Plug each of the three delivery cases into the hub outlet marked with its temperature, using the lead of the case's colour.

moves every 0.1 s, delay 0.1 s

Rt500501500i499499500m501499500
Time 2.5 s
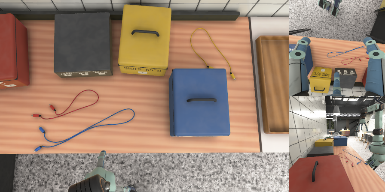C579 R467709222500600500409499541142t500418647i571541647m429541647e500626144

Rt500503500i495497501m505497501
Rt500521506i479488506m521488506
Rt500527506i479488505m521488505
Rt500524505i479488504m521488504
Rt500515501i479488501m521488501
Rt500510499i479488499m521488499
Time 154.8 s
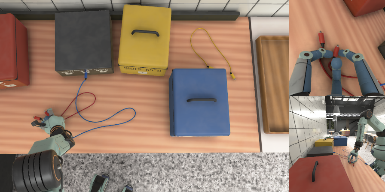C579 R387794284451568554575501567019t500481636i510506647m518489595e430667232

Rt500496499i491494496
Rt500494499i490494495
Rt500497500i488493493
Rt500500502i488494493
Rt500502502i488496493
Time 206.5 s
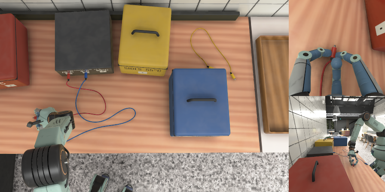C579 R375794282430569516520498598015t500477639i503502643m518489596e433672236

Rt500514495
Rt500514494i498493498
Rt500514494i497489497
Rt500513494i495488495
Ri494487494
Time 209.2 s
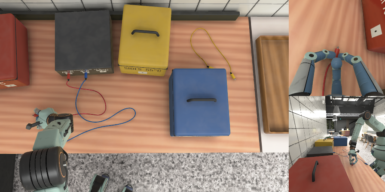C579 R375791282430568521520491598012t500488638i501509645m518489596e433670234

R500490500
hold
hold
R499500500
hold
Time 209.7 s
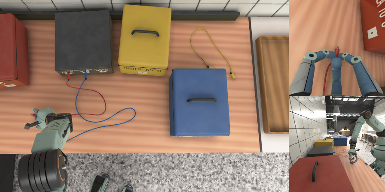C579 R375788282430568521520491598012t500488638i501509645m518489596e433667233

R498498500499501499500
R489490503495508496500
R479483506491516494500
R473483508490522493500
R472487509490525493500
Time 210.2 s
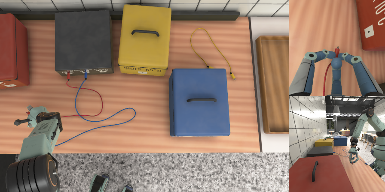C579 R369783284438575525536499593012t500488638i501509645m518489596e429663229

R473490509491528494500
R476492509494528495500
R484495506497521497500
R491497504499513498500
R495498504500508499500
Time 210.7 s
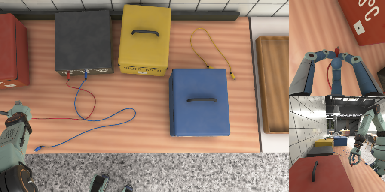C579 R358779288459583538572504569012t500488638i501509645m518489596e416659221

R495499502500507499500
R495500500499507499500
R495498502500508500500
R495497504501508500500
R493498503502509500500
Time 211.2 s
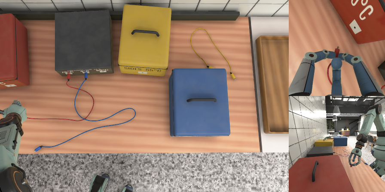C579 R355778290466584543582503558012t500488638i501509645m518489596e413659220

R488498504504517500500
R483498506506526501500
R480498508508529503500
R480499510510527504500
R483502515511523505500
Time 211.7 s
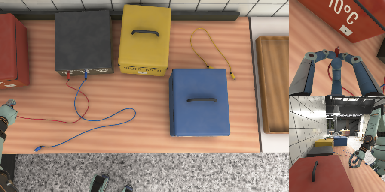C579 R348777293485578560598502522012t500488638i501509645m518489596e403662217

R487505517510518505500
R493504511506510503500
hold
hold
hold
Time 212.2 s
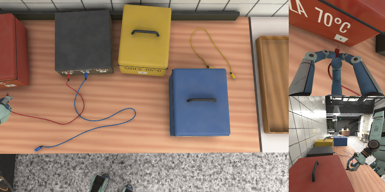C579 R344778299495570571600507501012t500488638i501509645m518489596e394670218

hold
R501507509
R503513516499500500500
R503512516
R501506511
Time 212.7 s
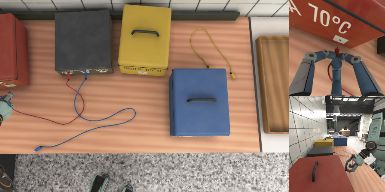C579 R344782303495571570600507501012t500488638i501509645m518489596e394673220

R500502505
hold
hold
R500500504500499500500
R499500507500498500500
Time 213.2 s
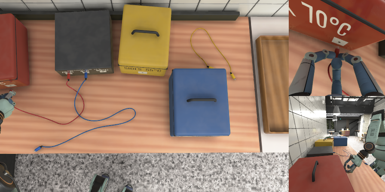C579 R344783305495571570600507501012t500488638i501509645m518489596e394675221

R499500507
R499500506
R499500505
R499500504
R499499504
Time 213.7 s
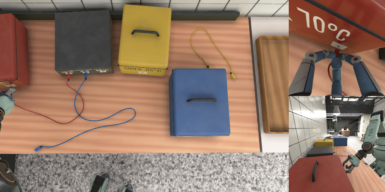C579 R344783309494571570600507503012t500488638i501509645m518489596e394677223

hold
R500500502
hold
hold
hold
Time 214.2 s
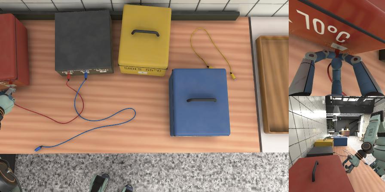C579 R344783309493571570600507503012t500488638i500510645m518489596e394678223

R501500502
hold
hold
hold
R500500502
hold
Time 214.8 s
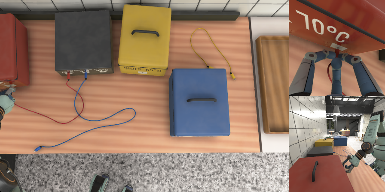C579 R344783309493571570600507503012t500488638i500510645m518489596e394677223

hold
hold
Rt500492500i505503500
Rt500493500i508498500
Rt500493500i509495500
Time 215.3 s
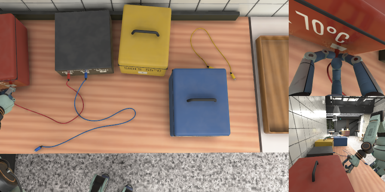C579 R344782310493571570600507503014t500485638i501509644m518489596e394678223

R500501500t500493500i511497503
Rt500492501i506500503
Rt500491501i505503503
Rt500491501i500502501
Ri499500500
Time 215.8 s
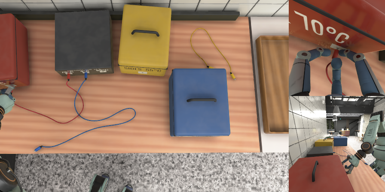C579 R344783310493571570600507503026t500473639i513508647m518489596e394678223

hold
hold
R504501500501499498500
R506503500501499497500
R504505500501499498500
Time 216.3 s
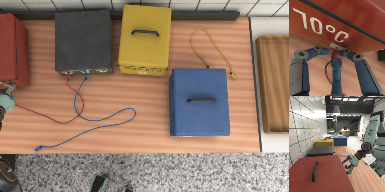C579 R345783310494570571600505504028t500468639i512507647m518489596e394678223

R501505499
R500503499
hold
hold
Ri493495498
Ri492495497
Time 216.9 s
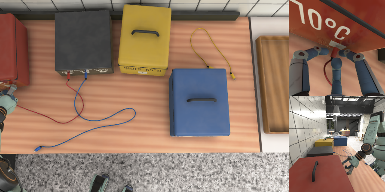C579 R345785310494570571600504504028t500468639i512507647m518489596e394679224

Ri492495496
Ri495497497
Ri495497497
Ri495496496
Ri494496496
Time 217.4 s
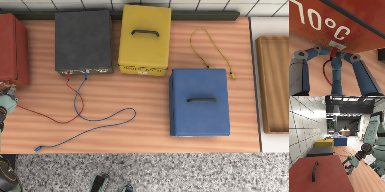C579 R345785310495570571600504504021t500468639i502502643m518489596e394679224

Ri496496497
Ri499498499
Ri503499501
Ri506502504
Ri509503505
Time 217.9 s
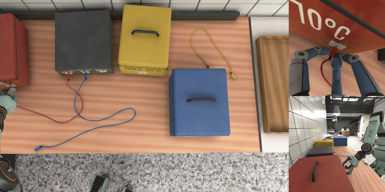C579 R345785310494570571600504504019t500468639i500499641m518489596e394679224

R500500501i510505506
Ri503502502
R501500502i497500499
Ri494498497
hold
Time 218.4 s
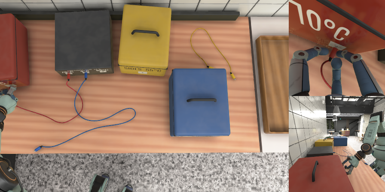C579 R346785310494570571600504504023t500468639i506503645m518489596e394679224

hold
Rt500510500
Ri499500499
Rt500510499
Rt500512498
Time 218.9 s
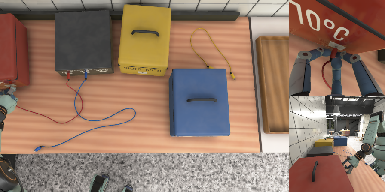C579 R346785310494570571600504504016t500476639i503502644m518489596e394679224

Rt500514495i499498498
Rt500514495i498495497
Rt500514494i497490495
Rt500514494i494487494
Ri494487494
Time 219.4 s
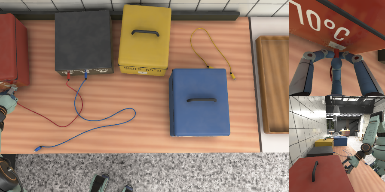C579 R345785310494570571600504504014t500485638i505508645m518489596e394679224

R501499500
hold
hold
R499500501500502500500
R498500501500503500500
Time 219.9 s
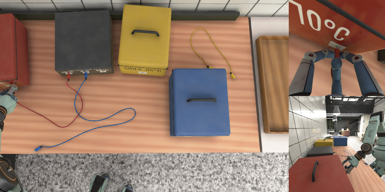C579 R345785310495570571600504504014t500486639i506509646m518489596e394679224

R497499501500503500500
R498499501500503500500
R498499501500503500500
R497499501501503500500
R497499501501503500500
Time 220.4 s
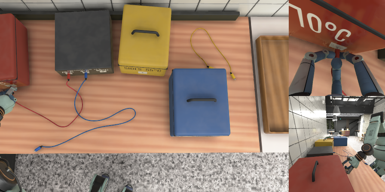C579 R344785310499570571600503499013t500487639i505510646m518489596e393680223

R497499501500503500500
hold
hold
hold
R497499502500504500500
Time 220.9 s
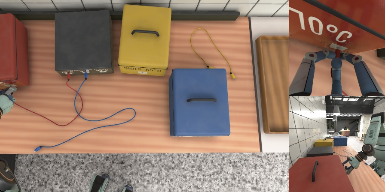C579 R344784310501570571600503495013t500488638i504510645m518489596e391681223

R495499503500506500500
R497499503501497500500
R501500502501489501500
R501499502500498501500
R497499502500509500500
